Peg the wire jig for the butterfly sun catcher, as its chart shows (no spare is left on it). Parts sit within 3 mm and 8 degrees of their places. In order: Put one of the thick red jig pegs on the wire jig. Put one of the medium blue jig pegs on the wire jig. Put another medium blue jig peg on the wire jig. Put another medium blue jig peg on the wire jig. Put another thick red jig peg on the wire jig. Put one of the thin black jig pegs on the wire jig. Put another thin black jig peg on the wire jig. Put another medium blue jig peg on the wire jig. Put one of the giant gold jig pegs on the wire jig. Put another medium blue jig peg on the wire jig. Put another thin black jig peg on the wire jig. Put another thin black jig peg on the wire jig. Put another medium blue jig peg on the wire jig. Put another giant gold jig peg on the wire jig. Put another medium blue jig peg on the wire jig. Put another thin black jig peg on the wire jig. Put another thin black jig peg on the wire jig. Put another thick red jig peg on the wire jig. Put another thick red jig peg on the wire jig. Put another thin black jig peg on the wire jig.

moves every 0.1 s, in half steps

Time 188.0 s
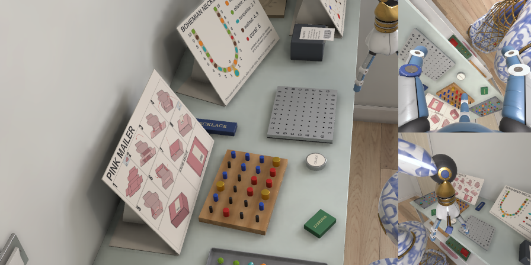C542 R593739560500600499507499400142t500418647i571541647m429541647e644655500

hold
R492502497t500506500i495497500m505497500
R478508490t500512500i490494500m510494500
R460514482500498500500t500511500i490494500m510494500
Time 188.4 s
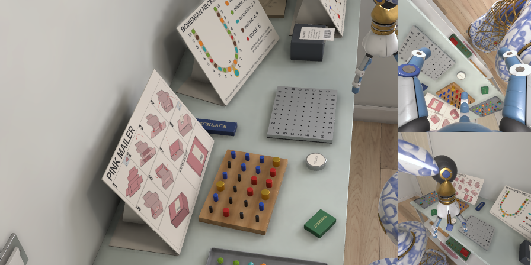C542 R590740558500600499507499400130t500427647i563536647m437536647e643655500

R446516476t500509499i491495499m509495499
R441518473500498500500t500506500i491495500m509495500
R441520473t500505500i490495500m510495500
R441520473501496501500t500506500i490494500m510494500
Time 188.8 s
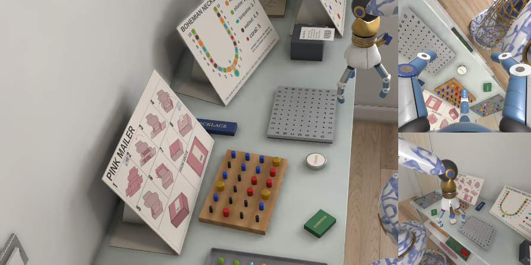C542 R577744552501600500509499400108t500435647i552530647m448530647e634654500

R441520473t500507500i490494500m510494500
R439520474500498503500t500508500i490494500m510494500
R439518474500496503500t500508500i490494500m510494500
R441518473t500508500i490494500m510494500
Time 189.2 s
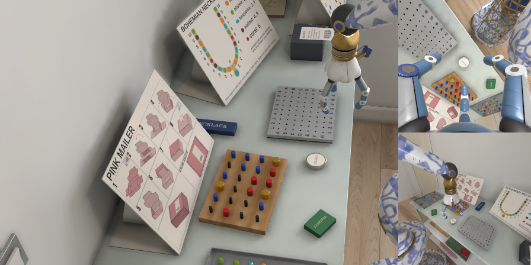C542 R564749546501600500512500401083t500445647i540523647m460523647e623653499

R441520473499496501500t500508500i490494500m510494500
R439520474t500509500i491495500m509495500
R439518474501496501500t500510500i495497500m505497500
R441518473501496501500t500512500i496498500m504498500
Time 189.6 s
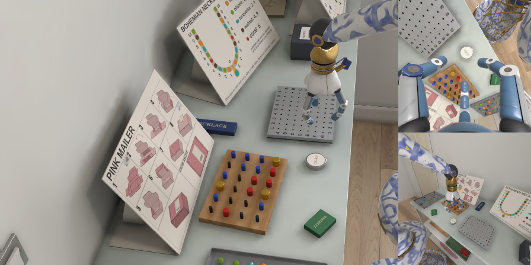C542 R551753540501600500515500401062t500456647i531518647m469518647e611654497

R441520473t500505500
R440520475500498503500t500507499i489493497m511493497
R442522474500496503500t500503500i499500500m501500500
R442522474501496501500t500505499i496498499m504498499
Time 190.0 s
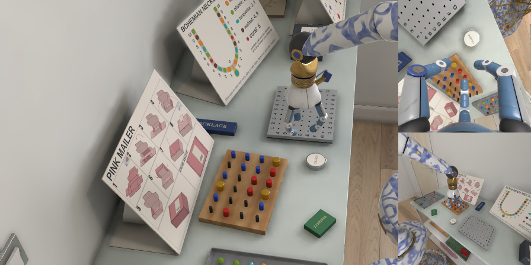C542 R538759534500600500517500401048t500464646i526515646m474515646e599657494

R442524474500496500500t500502500i505503501m495503501
R445528474
R446532476500498503500
R449538476
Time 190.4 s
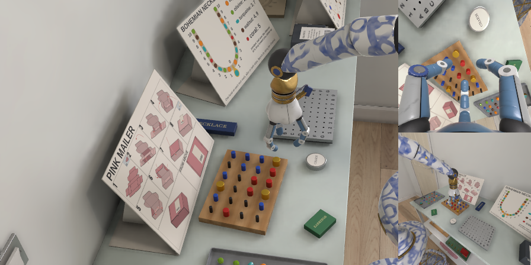C542 R525765528501600500519500402053t500465646i529517646m471517646e587662491

R454544479
R468548485
R485546495501498501500e466522492
R496538498
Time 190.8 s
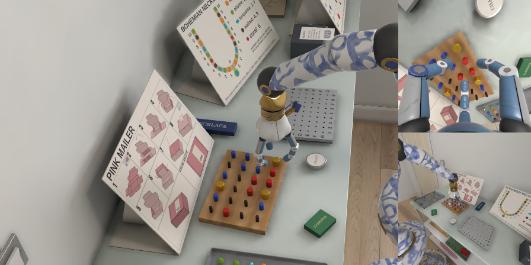C542 R520776526501600501520500402053t500465646i530517647m470517647e578667490

R499526499
R500512500
hold
R501500501
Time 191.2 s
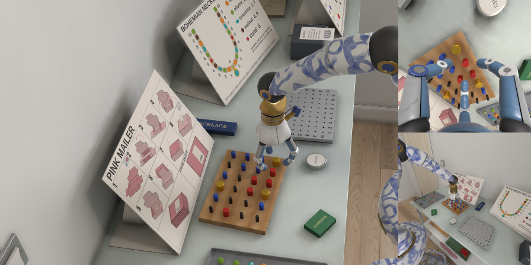C542 R519778526500600501520501402053t500465646i530517647m470517647e576668489

hold
hold
R500500500
R499508499t500504500i496498500m504498500
R499514496
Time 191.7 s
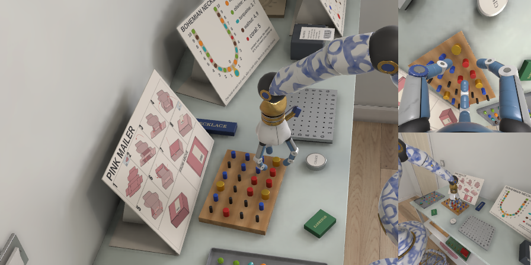C542 R519779526500600501520501402052t500466646i529517647m471517647e576669490

R499516496t500504500i496498500m504498500
R499516496t500504500i496497500m504497500
R499518499t500504500i496497500m504497500
R499518499t500504500i496497500m504497500
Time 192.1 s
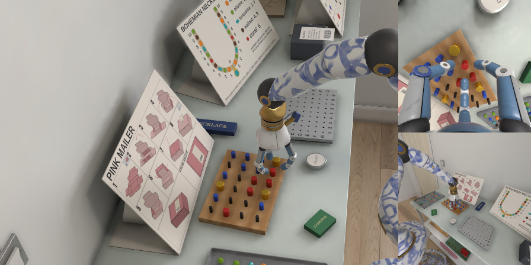C542 R519783525500600501519501402040t500472646i524514647m476514647e574670490

R500520500t500504500i496498500m504498500
R500520500t500504500i496498500m504498500
R500516500t500504500i496498500m504498500
R500512500t500504500i496498500m504498500
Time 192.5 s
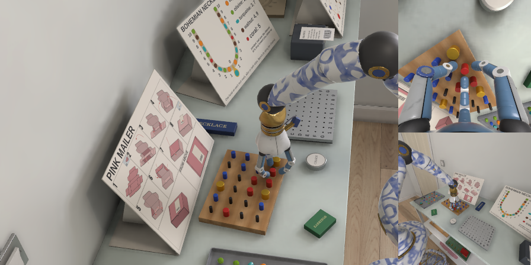C542 R519787525500600501519500402030t500476646i520511647m480511647e571672490

Rt500504500i496498500m504498500
Rt500504500i496498500m504498500
Rt500504500i496498500m504497500
R500500500t500504500i496497500m504497500
